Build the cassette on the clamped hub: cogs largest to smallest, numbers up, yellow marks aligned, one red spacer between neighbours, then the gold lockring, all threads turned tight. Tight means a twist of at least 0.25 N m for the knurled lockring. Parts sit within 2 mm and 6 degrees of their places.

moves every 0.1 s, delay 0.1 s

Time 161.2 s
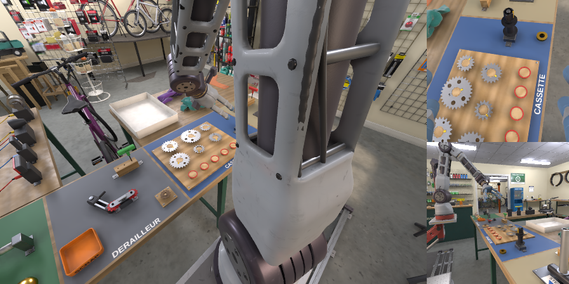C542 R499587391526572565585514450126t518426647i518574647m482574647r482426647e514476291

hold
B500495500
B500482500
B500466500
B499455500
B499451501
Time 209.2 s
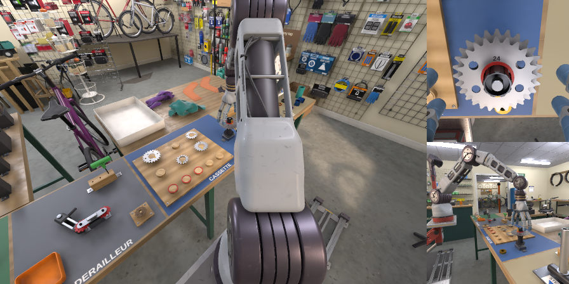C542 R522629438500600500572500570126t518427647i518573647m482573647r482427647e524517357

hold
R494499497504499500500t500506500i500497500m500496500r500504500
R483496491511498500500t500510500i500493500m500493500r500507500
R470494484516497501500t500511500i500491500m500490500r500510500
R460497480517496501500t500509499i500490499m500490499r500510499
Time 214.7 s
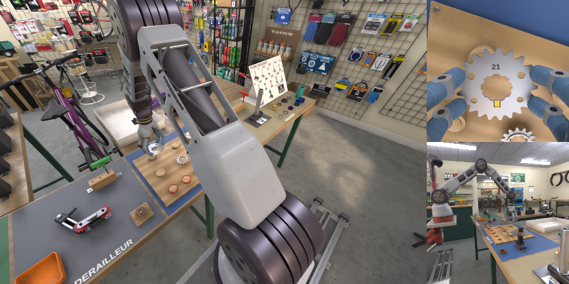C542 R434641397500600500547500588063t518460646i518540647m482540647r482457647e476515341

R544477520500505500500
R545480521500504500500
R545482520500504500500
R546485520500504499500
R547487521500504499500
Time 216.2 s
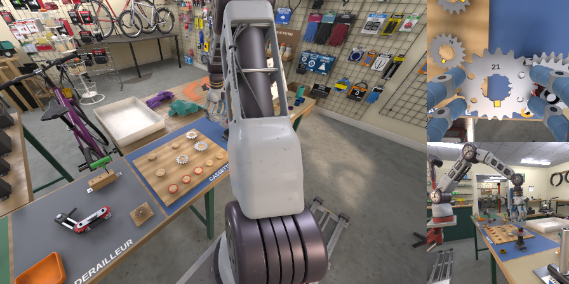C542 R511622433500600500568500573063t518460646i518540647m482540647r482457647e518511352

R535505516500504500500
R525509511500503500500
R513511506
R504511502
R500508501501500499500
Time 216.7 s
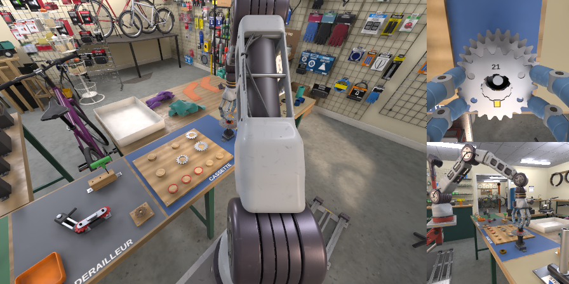C542 R522627438499600499571501570063t518460646i518540647m482540647r482457647e524516357

R500505500
R499503499
hold
hold
hold
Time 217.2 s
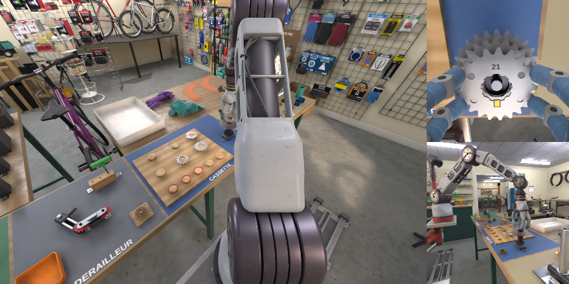C542 R522628438500600500571500570063t518460646i518540647m482540647r482457647e524517357

hold
R500500500500501500500
R500501500
hold
R500502500
R500504500
R500505500
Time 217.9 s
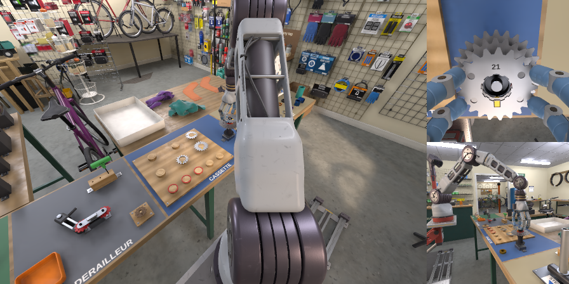C542 R522629438500600500572500570063t518460646i518540647m482540647r482457647e523517358

R500505500
R500504500
R500504500
R500504500
R500505500
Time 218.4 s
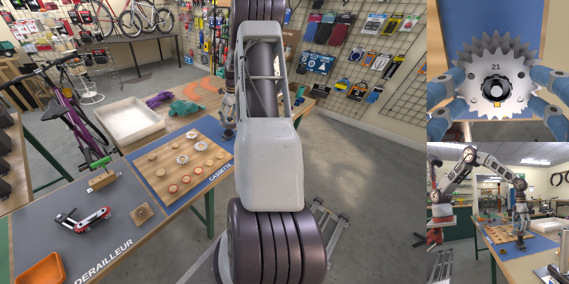C542 R522632438500600500572500570063t518460646i518540647m482540647r482457647e523518359

R500505500
R500505500
R500503500
hold
R500500500
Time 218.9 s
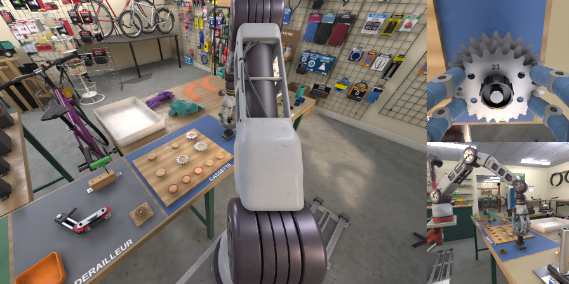C542 R522634438500600500572500570063t518460646i518540647m482540647r482457647e523519359

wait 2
Rt500511499i500481497m500481497r500521497
Rt500498503i500494502m500494502r500508502
Rt500482503i500509503m500509503r500488503
R500501500t500469500i500529501m500528501r500477501
Rt500473498i500534498m500534498r500472499
Rt500485498
Rt500493498r500489497
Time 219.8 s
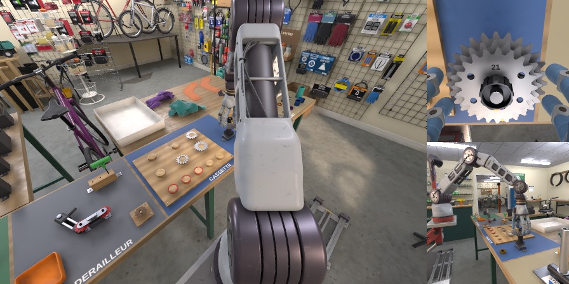C542 R522634438500600500572500570121t518431648i518568648m482568648r482434649e523520359

Rt500496499
Rt500497499
hold
R499494497t500501500i500501500r500499500
R496485492t500501500
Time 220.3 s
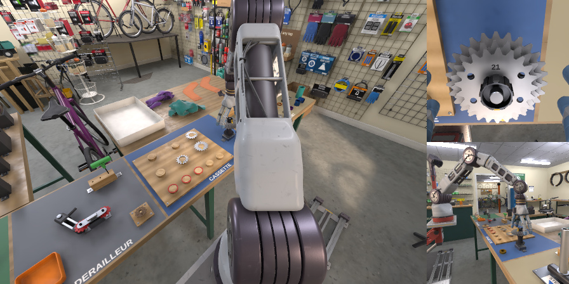C542 R522634438500600500572500570126t518425646i518573647m482573647r482427646e523519359

R489481482504500500500
R481485469511500501500
R477492459515500501500t500504500i500496500m500497500r500504500
R476499456516500502500t500508500i500493500m500493500r500508500
R474505456513500502500t500510500i500490500m500491500r500510500
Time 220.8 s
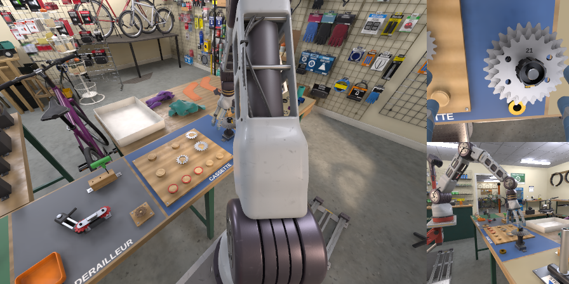C542 R512627421498598520572487568123t518430647i518570647m482570647r482430647e519500341

R475508456508500502500t500510500i500490500m500490500r500510500
R475511458501499502500t500508500i500490500m500490500r500510500
R476512459496499502500t500506500i500490500m500489500r500510500
R476514460493500501500t500505500i500489500m500489500r500511500
R476515460492500500500t500506500i500489500m500489500r500511500
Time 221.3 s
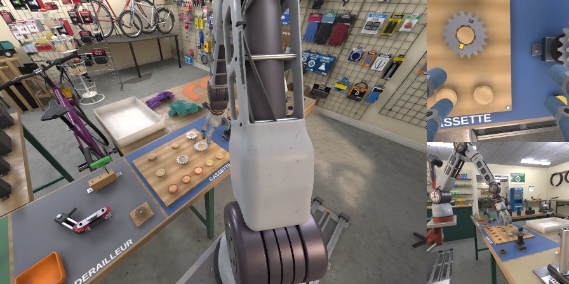C542 R499633398496597522572488568094t518443647i518554647m482553647r482446647e512494333

R476518461492500500500t500507500i500489499m500489498r500511498
R477519462493500500500t500508500i500489494m500489493r500511493
R477521463493500499500t500508500i500489490m500489489r500511489
R478522465492500499500t500508497i500490487m500490487r500511487
R482521471492500498500t500508493i500491489m500496493r500504493
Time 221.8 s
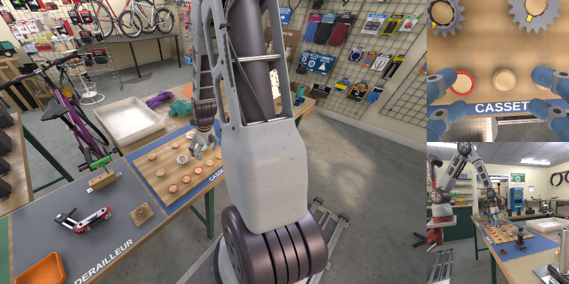C542 R486644377497600509572496569063t518456646i518535637m482535636r482465636e502496334

R488518480492500498500t500508490i500497494m500496495r500504495
R493513489494500498500t500509487i500498497m500497497
R497506496497500499500t500509492i500501500m500500499r500500499
Rt500504501i500496498m500496498r500504498
Rt500496504i500499500m500499500r500500499
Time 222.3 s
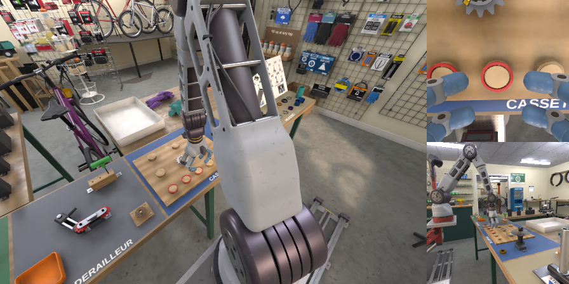C542 R483650371500600500572500569045t518469633i518530631m482531631r482469631e497500337

Rt500499498r500501500
R501506500t500503495i500497500m500497500r500503500
R501516500t500505496i500497500
R500523500t500504498r500503500
R500524499t500503499
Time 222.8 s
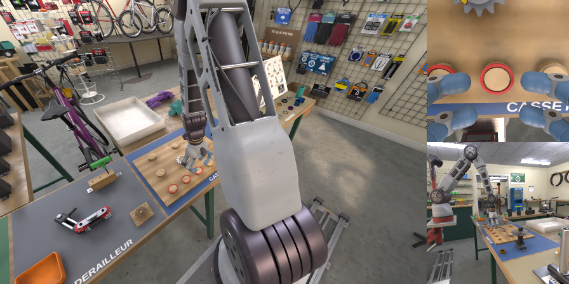C542 R483654371500600500572500569041t518470631i518527631m482527631r482473630e496504341

R500519500i500498499m500498499r500502499
R500511500t500504499i500494498m500494498r500505498
R500504500t501500500i500499500m500499500r500501500
Rt500501500i500502501m500502501r500499501
Ri500500501m500500501r500500501
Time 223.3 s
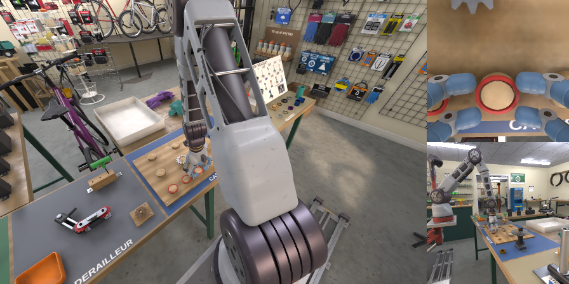C542 R483661371500600500572500569035t519473630i518525630m482525630r482475630e494509345

Rt500505501i500496501m500496501r500504501
Rt500505500m500495500
Rt500505500i500495500m500495500r500505500
Rt500503500i500496500m500496500r500504500
Rt500498500i500499500m500499500r500501500
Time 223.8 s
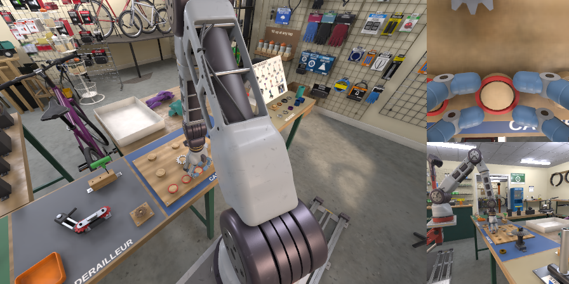C542 R483661371500600500572500570025t518479631i518520631m482520631r482479631e494508345

Rt500500499i500496498m500496498r500504498
Rt500501498i500495497m500495497r500505497
hold
hold
hold
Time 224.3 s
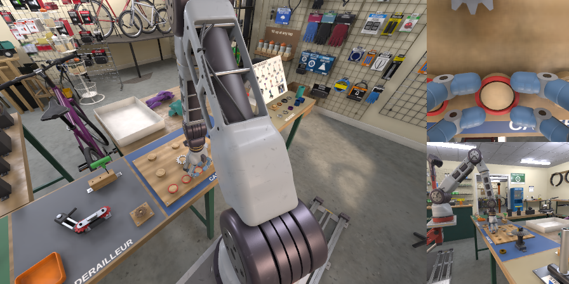C542 R483661371500600500572500570025t519478630i518519630m482519630r482480630e494508345

hold
R500494501
R501486502
R505476507
R508469513
R513466522
